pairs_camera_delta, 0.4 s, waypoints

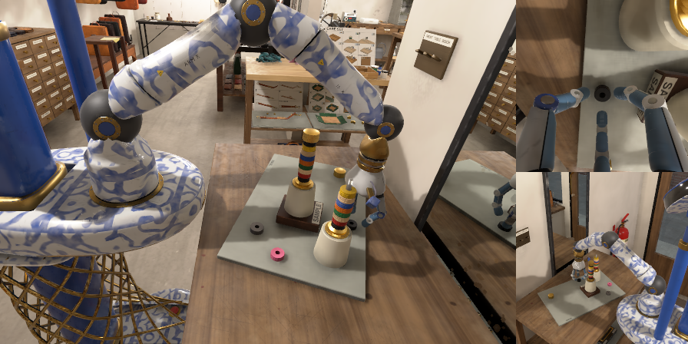R 240 111 729, -6 84 55, -78 -38 50, 41, tips 0 -29 146, 24 14 147, -25 14 147. Base. Camera 1382, 6 -84 -54

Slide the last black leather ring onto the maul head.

position x=-2 y=+16 z=+10 rotation rx=+0.0 ry=+0.1 rz=+0.0 grip=-10 thumb thumb_x=+0 thumb_y=+4 thumb_z=+0 index index_x=-5 index_y=-3 index_z=+0 middle middle_x=+5 middle_y=-3 middle_z=+0 | base forward=+0 left=+0 turn_left=+0.0
